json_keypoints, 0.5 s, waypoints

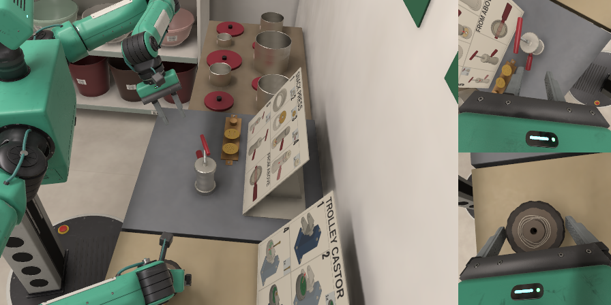R 366 -426 57, 6 49 -87, 99 -15 -2, 110. L 436 -45 252, 34 -27 -90, -94 -11 -32, 40. Camera 403 -907 979, 16 69 -71, 98 -18 4
{"right": {"points": [358.3, -485.1, 161.3, 301.6, -415.7, 58.4, 430.0, -435.7, 56.2]}, "left": {"points": [395.3, -12.7, 360.6, 407.6, -48.3, 242.8, 463.9, -41.6, 261.9]}}

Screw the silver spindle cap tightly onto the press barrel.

{"right": {"points": [358.4, -488.0, 207.9, 301.9, -418.5, 105.0, 430.2, -438.5, 103.0]}, "left": {"points": [395.4, -12.9, 360.6, 407.7, -48.4, 242.8, 464.0, -41.8, 261.8]}}
